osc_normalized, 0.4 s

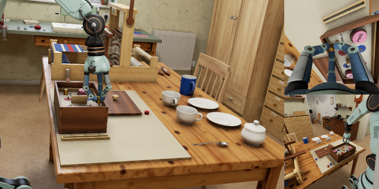R 353 -174 133, 9 -14 -99, -49 86 -17, 12, tips 0 -13 146, 12 7 146, -13 8 146. Base. Camera -51 -1200 524, 47 83 -31, 88 -45 12

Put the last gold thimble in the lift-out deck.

[-0.049, 0.050, -0.133, 0.007, 0.000, 0.017, 1.00, 0.000, -0.006, 0.006, 0.006, 0.006, 0.007, -0.007, 0.001, 0.007, 0.000, 0.000, 0.000]
